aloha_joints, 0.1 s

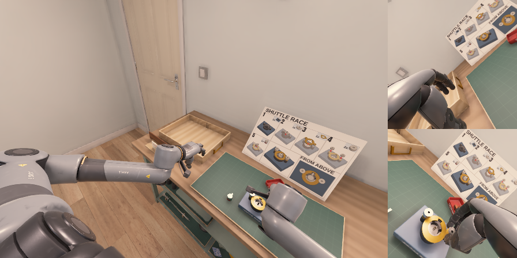R joints 37 40 -63 116 14 -88 83, 527 -57 876, -1 0 -100, 99 -15 -1, 11, tips 18 34 123, 25 61 124, 6 61 124, -14 42 56. L joints 10 84 -42 125 2 -36 74, 550 280 925, 34 4 -94, -92 21 -33, 69, tips 16 -4 124, 27 -89 125, 6 -89 125, -13 -40 67. Torso joints 668. Camera 126 46 1440, 71 41 -57, 50 -87 0
[0.173, 1.458, -0.729, 2.178, 0.042, -0.636, 1.291, 0.72, 0.016, -0.004, 0.124, 0.027, -0.089, 0.125, 0.006, -0.089, 0.125, -0.013, -0.040, 0.067, 0.649, 0.694, -1.092, 2.025, 0.251, -1.532, 1.443, 0.11, 0.018, 0.034, 0.123, 0.025, 0.061, 0.124, 0.006, 0.061, 0.124, -0.014, 0.042, 0.056, 0.668]

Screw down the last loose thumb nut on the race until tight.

[0.171, 1.458, -0.729, 2.180, 0.039, -0.638, 1.292, 0.72, 0.016, -0.004, 0.124, 0.028, -0.090, 0.125, 0.006, -0.089, 0.125, -0.013, -0.041, 0.066, 0.664, 0.598, -1.089, 1.958, 0.220, -1.714, 1.613, 0.00, 0.018, 0.043, 0.121, 0.024, 0.057, 0.123, 0.006, 0.056, 0.122, -0.013, 0.042, 0.056, 0.668]
